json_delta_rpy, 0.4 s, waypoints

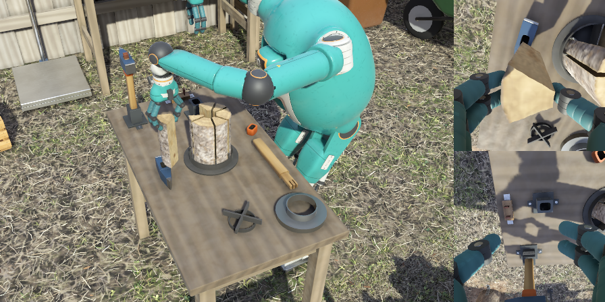R 326 -260 1076, 0 1 -100, 0 100 1, 63, tips 0 -40 146, 12 39 146, -12 39 146. L 563 96 954, 0 -1 -100, -98 -22 0, 42, tips 0 29 145, 12 -31 146, -12 -31 146. Base. Camera 904 1344 1879, -31 -71 -63, -91 40 -1

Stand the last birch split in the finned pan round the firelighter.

{"right": {"position": {"x": -0.3, "y": 0.1, "z": 0.2}, "thumb": {"thumb_x": 0.0, "thumb_y": -0.8, "thumb_z": 0.0}, "index": {"index_x": 0.0, "index_y": 0.4, "index_z": 0.0}, "middle": {"middle_x": 0.0, "middle_y": 0.4, "middle_z": 0.0}}, "left": {"position": {"x": -53.4, "y": -88.7, "z": 1.3}, "rotation": {"roll": 0.0, "pitch": -0.9, "yaw": -42.4}, "grip": 0.22, "thumb": {"thumb_x": 0.0, "thumb_y": -34.3, "thumb_z": -15.2}, "index": {"index_x": 0.0, "index_y": 28.9, "index_z": -9.9}, "middle": {"middle_x": 0.0, "middle_y": 28.9, "middle_z": -9.9}}, "base": {"forward": -0.1, "left": -0.1, "turn_left": 0.0}}
